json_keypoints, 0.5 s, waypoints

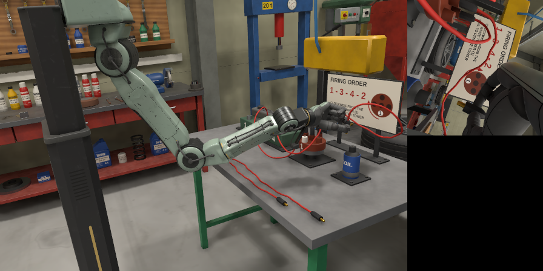R 781 -340 215, 69 -68 -25, 72 67 17, 2, tips 25 40 127, 25 70 130, 8 54 76, -14 52 67. Base. Camera -153 -1023 575, 43 85 -32, 88 -47 -8
{"arm": {"points": [698.5, -258.1, 245.6, 773.2, -347.0, 213.3, 789.1, -332.3, 217.0], "thumb": [24.6, 40.4, 127.2], "index": [24.7, 69.7, 130.5], "middle": [7.8, 53.6, 76.0], "ring": [-13.9, 51.7, 67.0]}, "base": [0.0, 0.0, 0.000]}

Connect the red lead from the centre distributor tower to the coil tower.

{"arm": {"points": [727.8, -263.2, 199.5, 796.3, -358.4, 172.5, 811.7, -345.6, 173.8], "thumb": [26.6, 61.5, 116.2], "index": [29.7, 47.6, 116.5], "middle": [7.8, 53.6, 75.9], "ring": [-13.8, 50.9, 67.6]}, "base": [-0.3, 0.0, 0.000]}
